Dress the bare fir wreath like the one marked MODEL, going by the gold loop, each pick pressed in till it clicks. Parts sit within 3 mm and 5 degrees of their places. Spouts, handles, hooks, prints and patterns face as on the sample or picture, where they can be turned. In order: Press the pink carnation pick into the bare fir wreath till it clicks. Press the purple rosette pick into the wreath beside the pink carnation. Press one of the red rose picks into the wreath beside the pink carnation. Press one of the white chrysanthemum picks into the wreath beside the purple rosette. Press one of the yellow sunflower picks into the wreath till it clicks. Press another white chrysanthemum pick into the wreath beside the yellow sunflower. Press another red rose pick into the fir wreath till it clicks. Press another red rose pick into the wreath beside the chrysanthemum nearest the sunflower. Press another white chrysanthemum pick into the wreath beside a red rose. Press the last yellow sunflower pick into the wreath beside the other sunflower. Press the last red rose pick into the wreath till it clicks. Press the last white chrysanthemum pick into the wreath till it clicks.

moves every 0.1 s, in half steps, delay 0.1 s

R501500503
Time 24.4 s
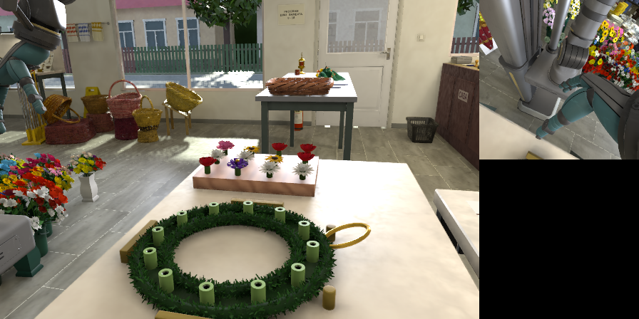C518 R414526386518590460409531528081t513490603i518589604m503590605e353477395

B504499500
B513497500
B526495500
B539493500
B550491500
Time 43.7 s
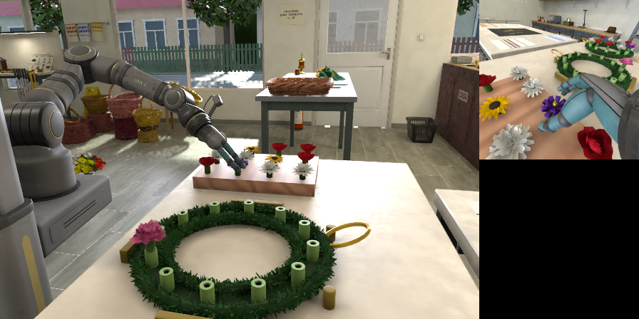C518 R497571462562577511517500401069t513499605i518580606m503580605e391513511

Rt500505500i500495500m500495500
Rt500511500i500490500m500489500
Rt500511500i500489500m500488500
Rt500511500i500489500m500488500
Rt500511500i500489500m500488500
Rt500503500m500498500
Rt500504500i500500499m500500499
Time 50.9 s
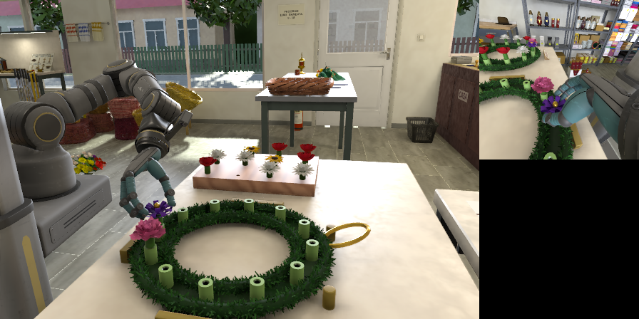C518 R461568393543577453426500432042t514510605i518564605m503565605e421522502

R502504501t500499500i500501500m500501500
R499496502t500499500i500502500m500502500
R499476502t500499500i500502500m500502500
R500454504t500495500i500505500m500506500
R503430519499490502500t500491499i500510500m500510500
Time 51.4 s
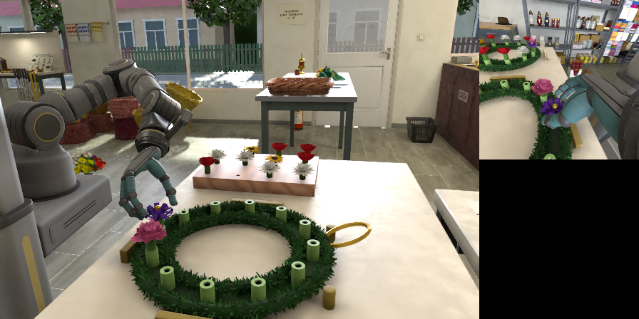C518 R461567393543577453426500432048t514507605i518567605m502567606e421522502

R508418538499480502500t499493500m501509500
R514426575500470500500t499497500
R521446604500462500500t499501500
R524468628500456500500
R525484635500454500500
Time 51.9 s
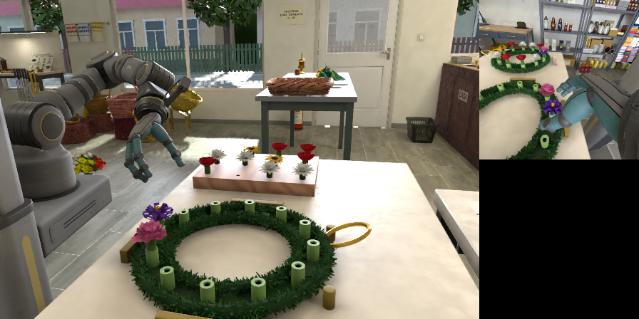C518 R464553406551577462440500420063t513501605i518576605m503577606e409517507

R527494635500452500500
R527498635500450500500
R528500634500450500500
R528500634500450500500
R530504634500450500500
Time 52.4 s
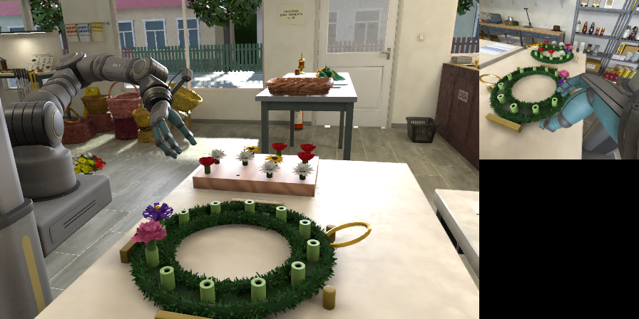C518 R470551434561577481470500404062t513502604i518576605m503577606e385517514

R529512636500450500500
R528528634500452500500
R527544625502456501500
R521566594503462499500
R514582560503470499500
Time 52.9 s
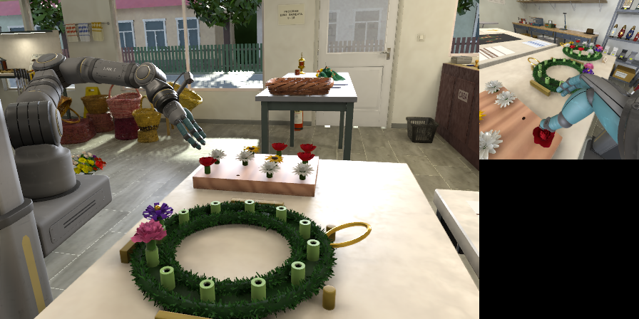C518 R476556462564577502504499400062t513502604i518576605m503577606e370517513

R505580528500480500500
R503568512
R501542503500496500500
hold
hold
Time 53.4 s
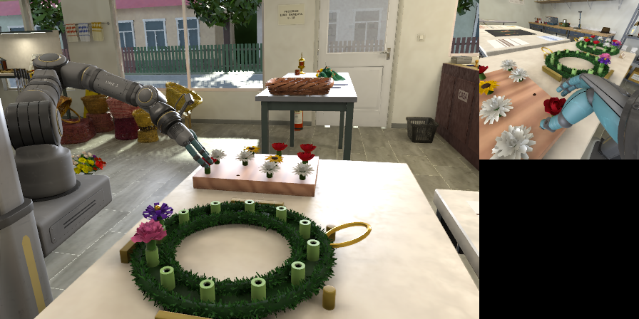C518 R477570468563577509515499401062t513502604i518576605m503577606e369517513

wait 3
Rt500503500i500498500m500497500
Rt500509500i500492500m500492500
Rt500512500i500488500m500488500
Rt500512500i500489500m500488500
Rt500511500i500488500m500488500
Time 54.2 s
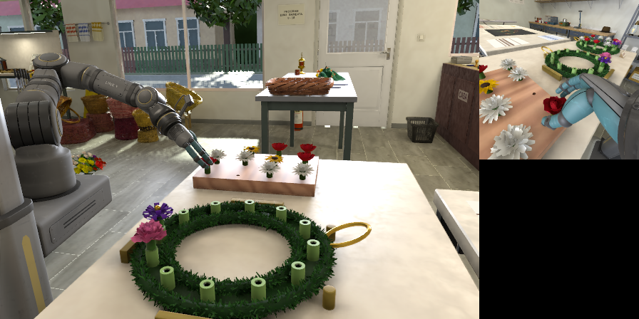C518 R477570468564577510515500401049t513509605i518570606m503570606e369517513

Rt500501500i500499500m500500499
Rt500506499i499498499m500500499
Rt500511498i499496498m500499498
R502498501t501512498i499494499m500497499
R502482501t501512498i500491499m500494499
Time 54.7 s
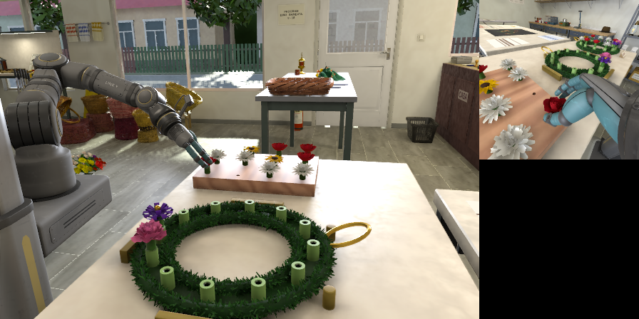C518 R477570468563577510515500401040t513513604i518565605m503566605e369517513

R500462500
R501430498500504500500i500491499m500494499
R499406491500508500500
R499394467500516500500
R496398438500520500500
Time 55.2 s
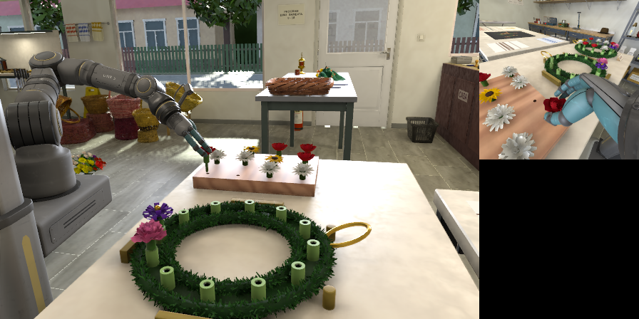C518 R477561467564577509514500401037t513514604i518563605m503564605e368516512

R495420404500524500500
R494444382500526500500
R493468369500528500500
R493484364500530500500
R492494362498530499500t500512499i500492499m500495500
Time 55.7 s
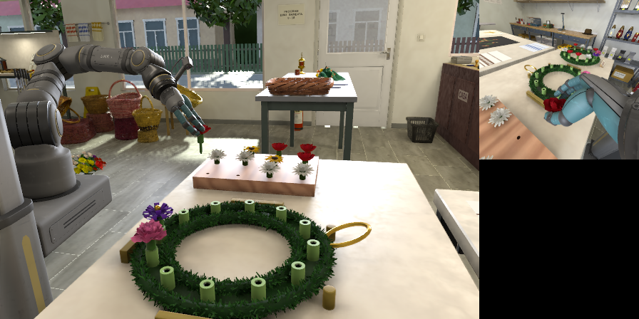C518 R476545448564577499497500400035t513515604i518562605m503563605e375511510

R492498362498530499500
R492500362498530499500
R492500362500532500500
R492500362500532500500
R492498362498532499500
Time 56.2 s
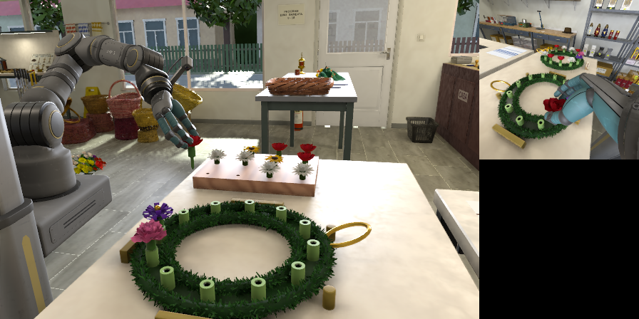C518 R474545419562577485476500403034t513515605i518562605m503563606e393505506

R492498362498530499500
R492498362498530499500
R491500363500528500500
R491500363500528500500
R491502368498524499500
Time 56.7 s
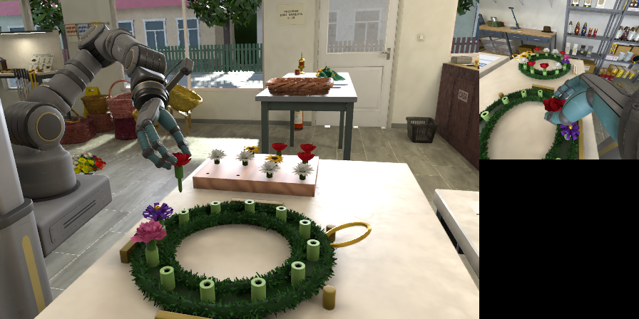C518 R472545389557577472455500410034t513516605i518561605m503563606e413501493

R492506375498522499500
R493512393498518499500
R495516415500514500500
R496514448
R497508477500504500500
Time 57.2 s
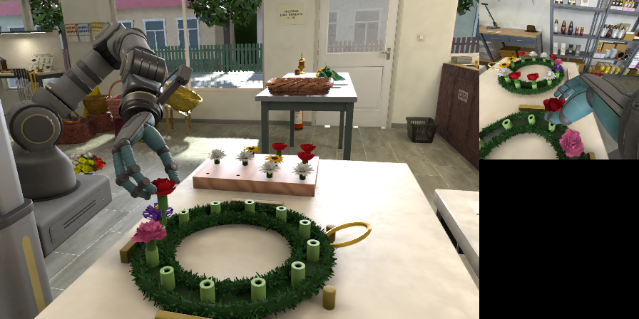C518 R470546364552577463442500418034t513516605i518561605m503563606e428502476

R500502496
hold
hold
R503520503498500499500
R505542504
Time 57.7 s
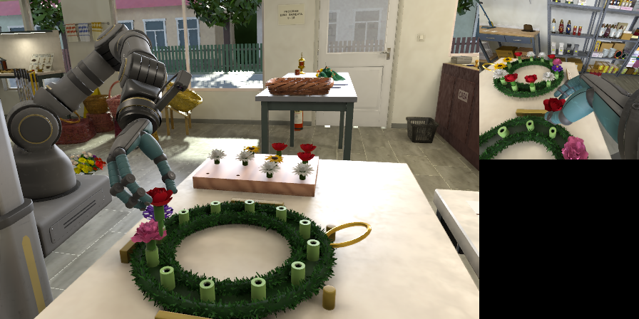C518 R470548361552577462441500419034t513516605i518561605m503563606e430502473

R505564504
R503572503
R501566503
R499554502
R499532502
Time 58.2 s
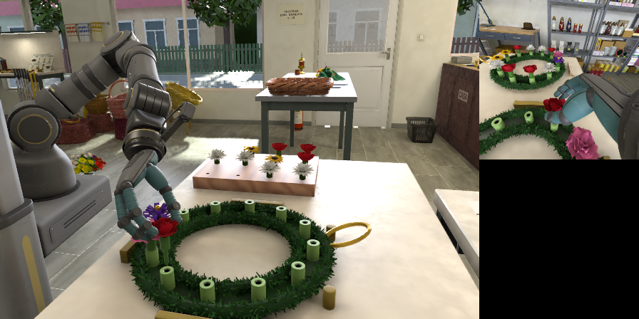C518 R471560361552577462441500419034t513516605i518561605m503562606e433506473

R499516502
hold
hold
hold
R499514502t501515496i499491498m501495498
R499528502t502526492i499484496m501491497
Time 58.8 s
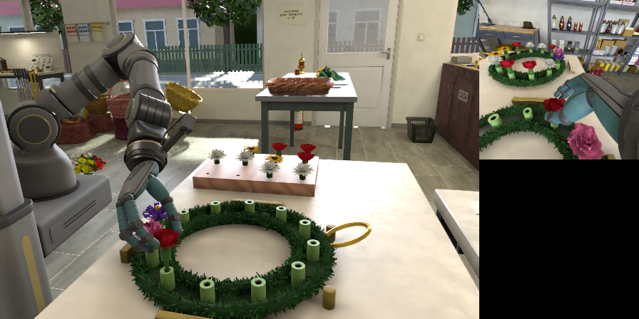C518 R471564361552577462441500419034t513516605i518561605m503562606e434507472

R499536502t503532489i499480494m500489496
R499534502i500479493
R499526502t503532488i500477493m500487496
R501522503i499478493
hold
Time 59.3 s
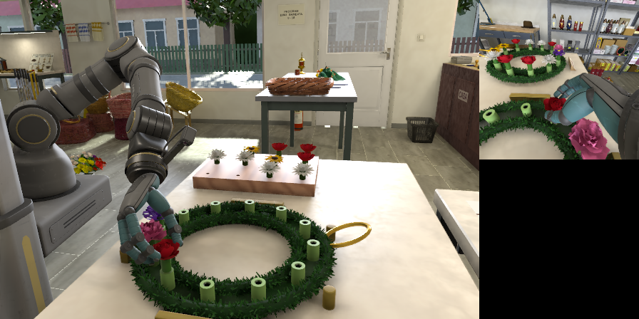C518 R470569361552576461441499419032t514517604i519561605m503562605e435509471

R503516503
R503504503
R503490503
R503488503
hold
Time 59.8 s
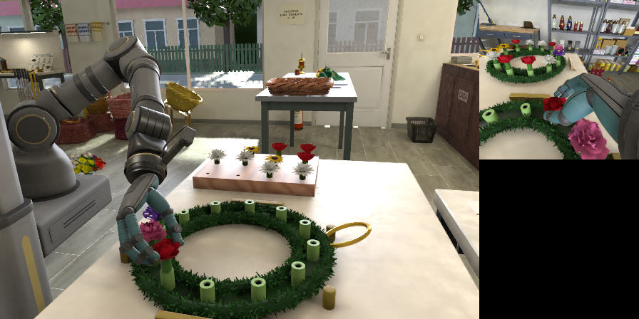C518 R470569361552576461441499419035t515515605i518562605m503563605e435509472

hold
hold
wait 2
R499500502t502520496i500488497m501493498
Rt500501500i500499500m500499500
R499498502t500499500i500501500m500501500
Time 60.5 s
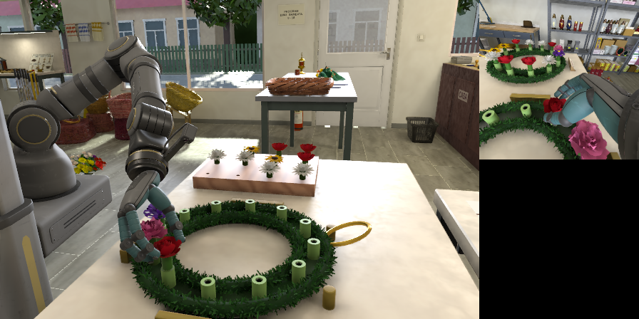C518 R471568361552577462441499419038t513512605i517562605m503564605e435509472

R499492502i500501500m500501500
R499476502t500500499i500502500m500502500
R500458504t500499500i500502500m500503500
R505434519500496500500t500494500i500508500m500508500
R509420541500490500500t500490500i500512500m501512500
